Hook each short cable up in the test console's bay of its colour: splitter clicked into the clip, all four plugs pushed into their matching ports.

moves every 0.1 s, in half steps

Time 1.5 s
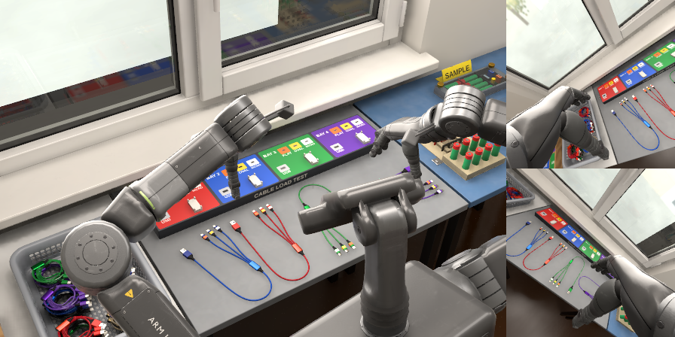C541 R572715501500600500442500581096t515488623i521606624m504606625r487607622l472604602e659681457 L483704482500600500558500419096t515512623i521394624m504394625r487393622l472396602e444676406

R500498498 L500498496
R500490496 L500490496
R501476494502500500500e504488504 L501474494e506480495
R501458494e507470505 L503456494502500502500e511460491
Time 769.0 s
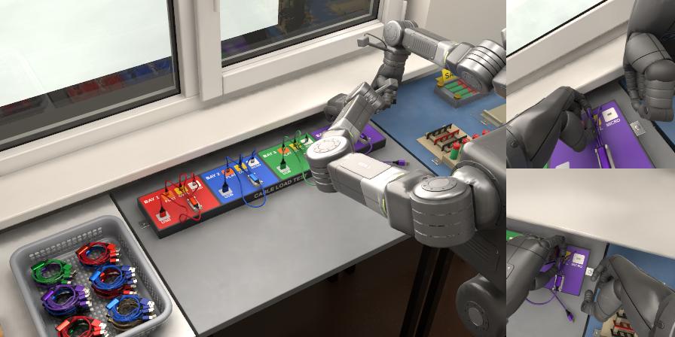C541 R588768616497562422479576561010t518530606i517564608m506543574r490540566l479539559e632701572 L564776616515597520554510416000t517462607i520447609m506455562r490457555l478458550e541723511

Lt502488493i501512492l500500501
hold
hold
Li501512492
L502498500
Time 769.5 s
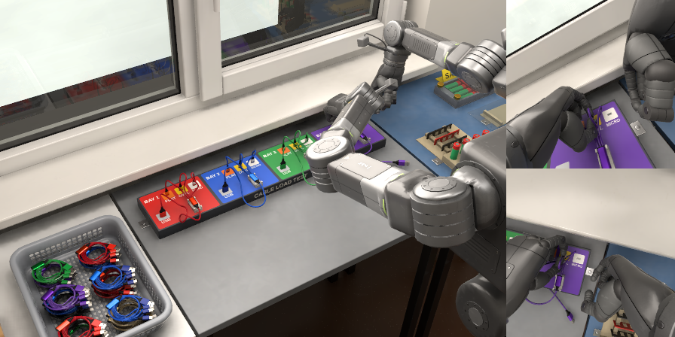C541 R588768616497562422479576561010t518530606i517564608m506543574r490540566l479539559e632701572 L564776616515597520554509416000t517462607i520447609m506455563r490457555l478458551e541723511

L502500500
hold
L500502498
Lt503485492i503514491r500500501
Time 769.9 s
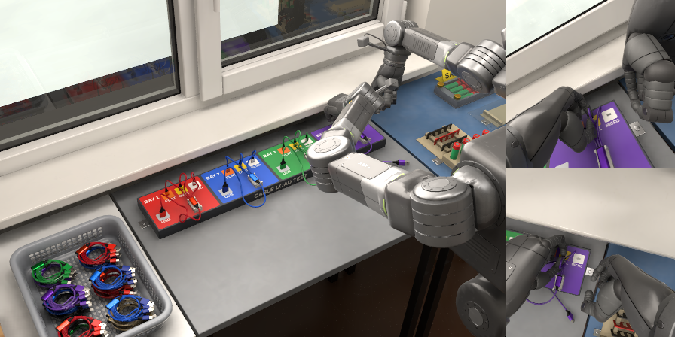C541 R588768616497562422479576561010t518530606i517564608m506543574r490540566l479539559e632701572 L565776616515597521554510416000t516463607i519447609m506455563r490457555l478458551e542723511

L500504498t503483490i503516489
L500506498t504481488i504518487
Lt505479487i505519485
L500508496t505477485i505521483
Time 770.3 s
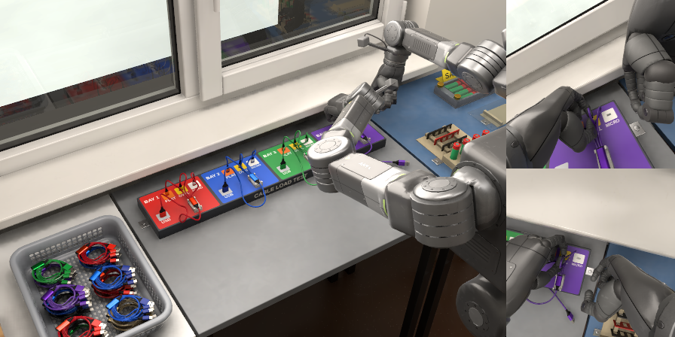C541 R588767615497562422479576562010t518530606i517564608m506543574r490540566l479539559e632701572 L565776616515597521554510416000t516463607i519447609m506455563r490457556l478458551e542723511

Lt505476484i505522482
hold
hold
L500504498500496500500
L500500498500492500500
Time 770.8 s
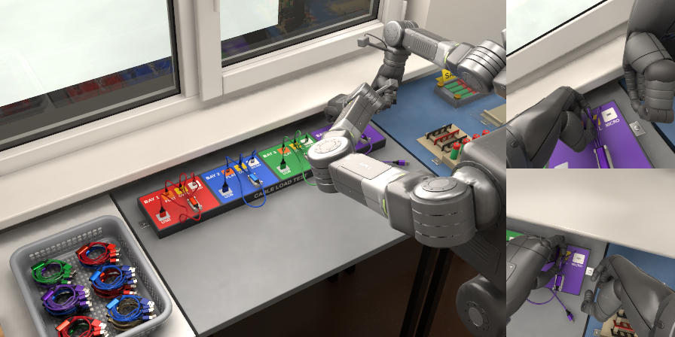C541 R588768615497562422479576561010t518530606i517564608m506543574r490540566l479539559e632701572 L565777616515597521555510417000t516462607i519447609m506455563r490457556l478458551e542723511

L500500496500486500500
L500500496500482500500
L500502496500482500500
L500504496500486500500
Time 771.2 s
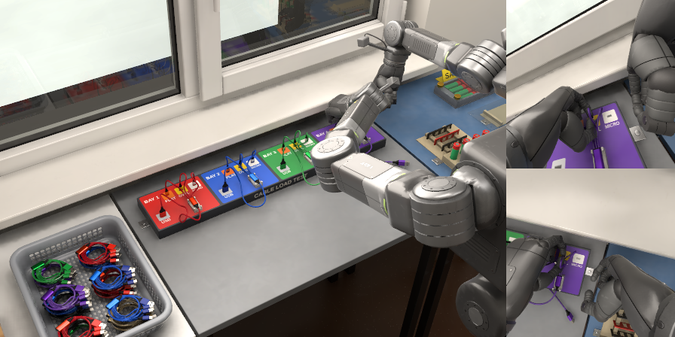C541 R588768616497562422479576561010t518530606i517564608m506543574r490540566l479539559e632701572 L565777616512597522563510423000t516462607i519447609m506455563r490456556l478458551e544723512

L500506496500502500500
L498506496500516500500
L498508496500510500500
L498508496500496500500
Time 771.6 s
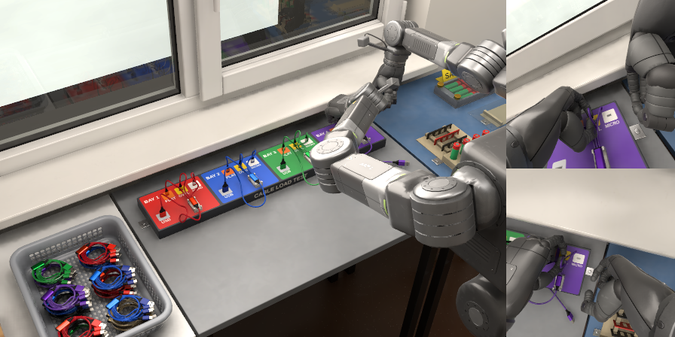C541 R588767616497562422479576562010t518530606i517564608m506543574r490540566l479539559e632701572 L565777616513597522560510420000t516462607i519447609m506455563r490457556l478458551e544724512

L498510496500492500500
hold
hold
L498506496500498498500
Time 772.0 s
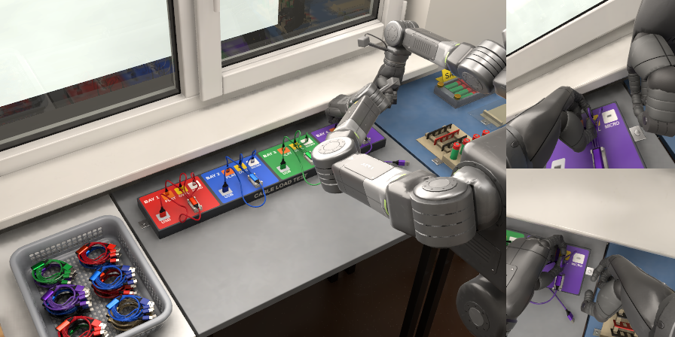C541 R588767615497562422479576562010t518530606i517564608m506543574r490540566l479539559e632701572 L565777616512597523562510422000t516462607i519447609m506455563r490456556l478458551e544724512

L498502496502498496500
L498502496503500492500e489500495
L498500496507500489500
L496502496509500485500
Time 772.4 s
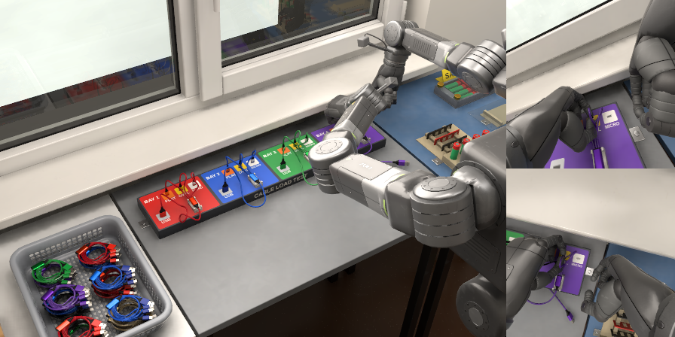C541 R588768616497562422479576561010t518530606i517564608m506543574r490540566l479539559e632701572 L565777616517595525563509423000t516462607i519447609m506455563r490456556l478458551e542724511

L496502496510500483500
L495502494508500483500
L495504494509500487500
L496506496505498491500
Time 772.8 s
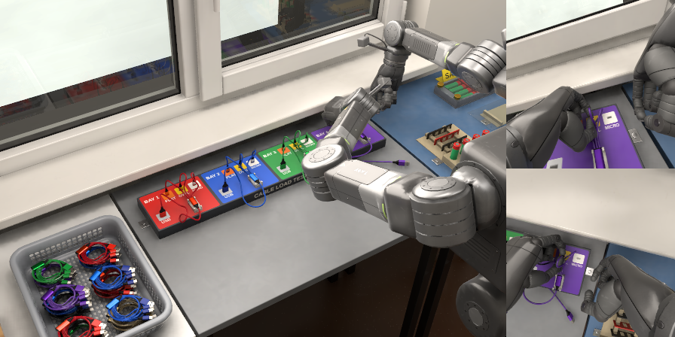C541 R588768616497562422479576561010t518530606i517564608m506543574r490540566l479539559e632701572 L565776616526592530563507423000t516462607i519447609m506455563r490456555l478458551e539726508

L496508496
L498510496
hold
hold
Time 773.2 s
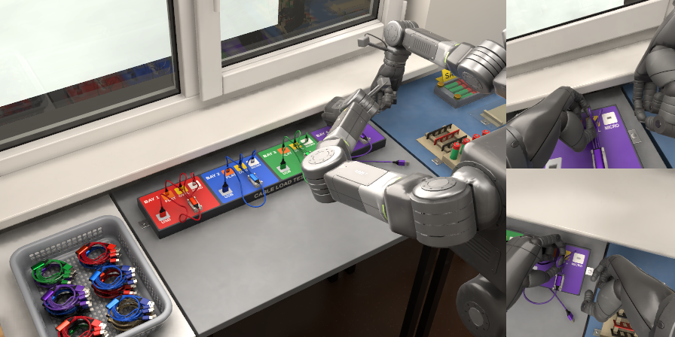C541 R588767615497562422479576562010t518530606i517564608m506543574r490540566l479539559e632701572 L565776616527591531564507423000t516462607i519447609m506455563r490456555l478458551e539727508

L495512494t506472478i506526476
L493514493t507471476i507527474
L495516492
L495518492
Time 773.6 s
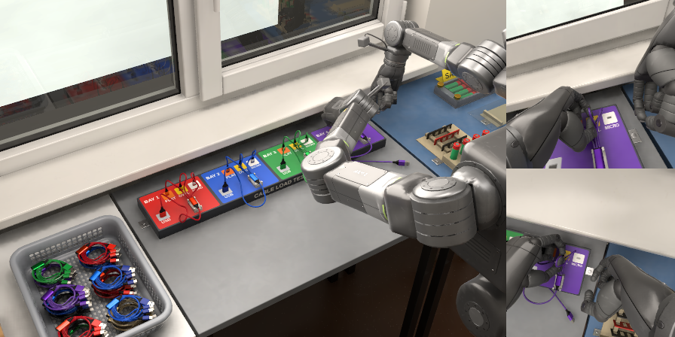C541 R588767615497562422479576562010t518530606i517564608m506543574r490540566l479539559e632701572 L565776616527591531564507423000t516462607i519446609m506455563r490456555l478458551e539727508

L495520490
L493522491
L493524491
L495524492
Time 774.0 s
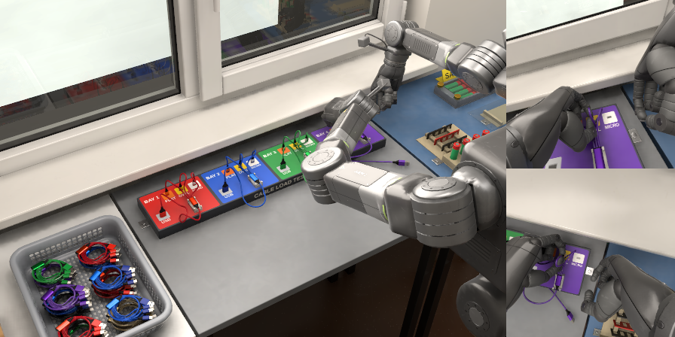C541 R588767615497562422479576562010t518530606i517564608m506543574r490540566l479539559e632701572 L565777616527591531563508423000t516462607i519446609m506455563r490456555l478458551e539727507

L495526490
L493526491
hold
L493526491500498496500
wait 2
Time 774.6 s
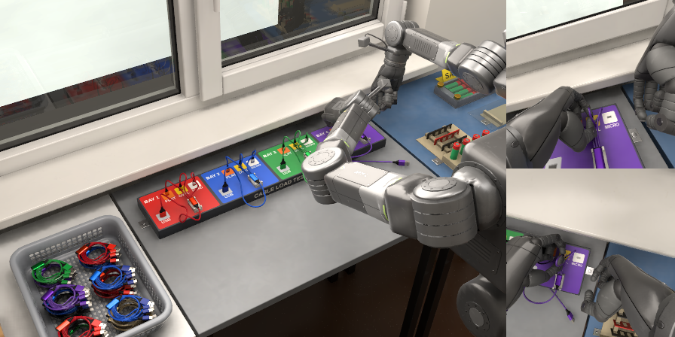C541 R588767615497562422479576562010t518530606i517564608m506543574r490540566l479539559e632701572 L565777616527591531563508423000t516462607i519446609m506455563r490456555l478458551e539727508

L497516494t506473479i506525477m500500501l500500501
L500508496t504485489i503514488m500501505r500502504l501502502
L502500498t502500498i500499496m500502510r500503509l500501505
L504494500t502506500i499493498m500500508r500503511l501502505
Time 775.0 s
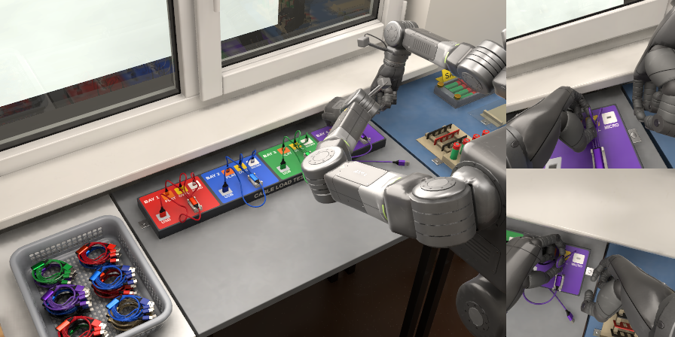C541 R588768616497562422479576561010t518530606i517564608m506543574r490540566l479539559e632701572 L565776616527591530564507423000t517462606i519445607m507457570r490459558l478460554e539727508

L502494500i499492499m500500507r500501510
L502502498500502498500t501506501i499492501m500500502r500500508l500500502
L500506498495506509500t500503500i499497501m500500502l500500502
L498508498488510519500t500501500i500501500m500500501r499499505
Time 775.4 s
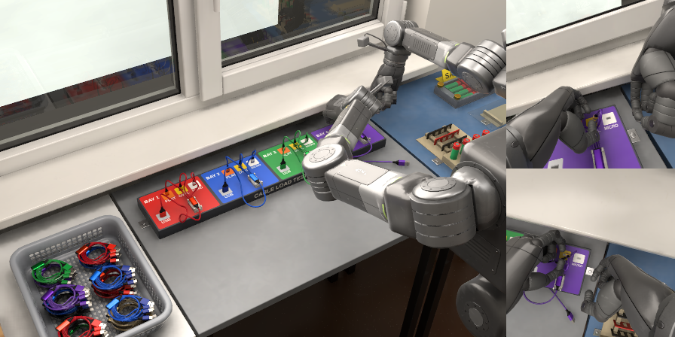C541 R588767615497562422479576562010t518530606i517564608m506543574r490540566l479539559e632701572 L565775616523593528561508421007t518468606i518437608m507456574r490461566l478460557e540726509

L498506498484512524500t500499500i500502500l501501503e516474523
L496504498484512526500
L496504498484514526500
L496504498484514526500
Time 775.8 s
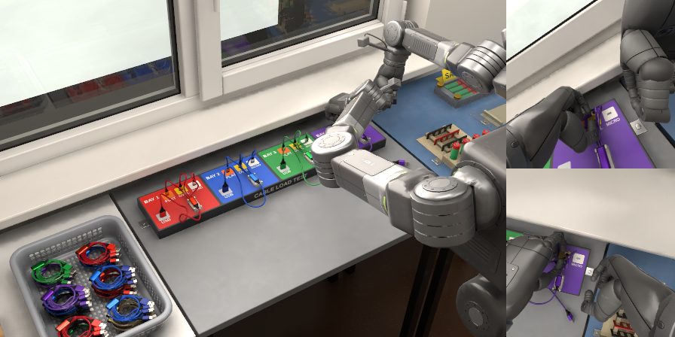C541 R588768616497562422479576561010t518530606i517564608m506543574r490540566l479539559e632701572 L564777616508599515552509415005t518467606i518439608m507456574r490460568l479461560e544721513

L498500498490508517500r500499501
Lt499500500
Lr500500499
Lr500500498
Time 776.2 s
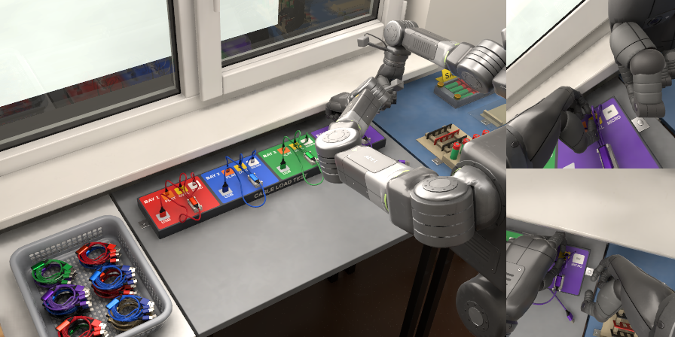C541 R588768616497562422479576561010t518530606i517564608m506543574r490540566l479539559e632701572 L564777616502599512550509414005t518467606i518439608m507456574r490459569l479461560e546719515

hold
Lr500500498
hold
hold
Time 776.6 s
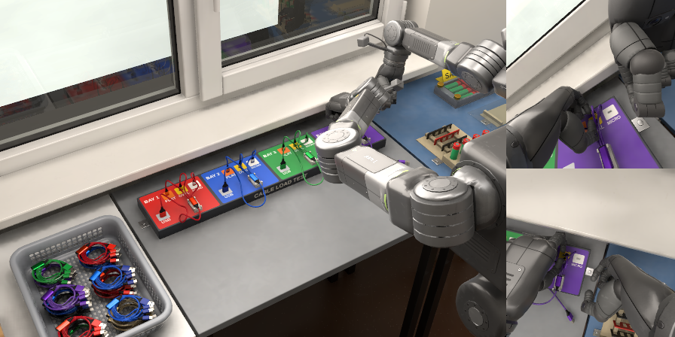C541 R588768616497562422479576561010t518530606i517564608m506543574r490540566l479539559e632701572 L564777616503599512550509414005t517467606i518439608m507456574r490459567l479461560e546719515

L500496498503512506500
L500496500505522512500
L498496502507526513500t500501500
L498496502507524513500
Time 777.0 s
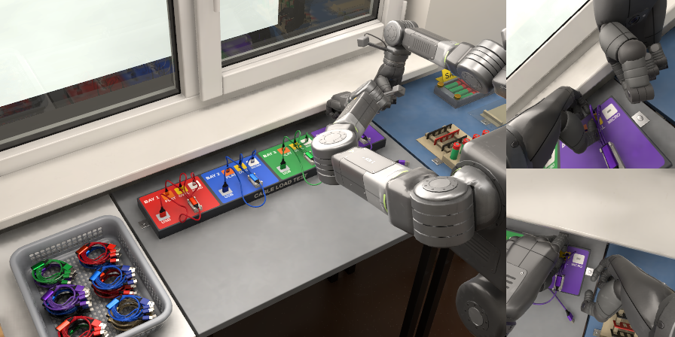C541 R588768616497562422479576561010t518530606i517564608m506543574r490540566l479539559e632701572 L563776616497599516536516408005t517468606i518439608m507456574r490460567l479461560e544720514

L500498502505522514500
L502496504503520514500
L502498504501520516500
L502498504501518516500t499499500
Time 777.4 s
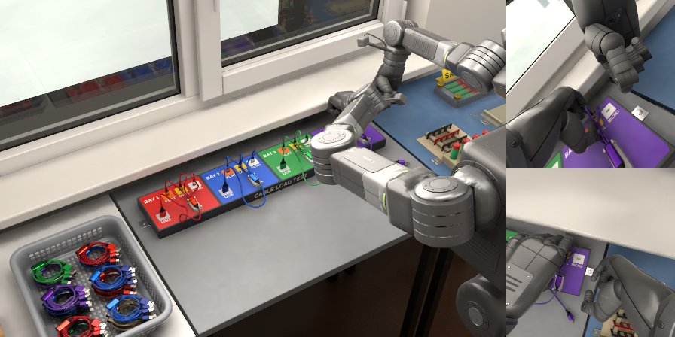C541 R588768616497562422479576561010t518530606i517564608m506543574r490540566l479539559e632701572 L564776618489598518521520404006t518468607i518439608m507456574r490460567l479461560e543719513

L504498504501514514500
L504496504499510512500
L506496501499508510500e511488511
L506498501499506510500t500498499
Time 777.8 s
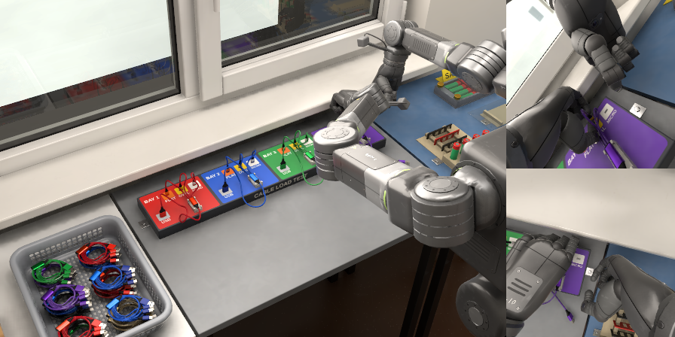C541 R588768616497562422479576562010t518530606i517564608m506543574r490540566l479539559e632701572 L565776619482596519512522403006t517468607i518439608m507456574r490460567l479461560e544718514

L502498500499504506500
hold
hold
L500498498
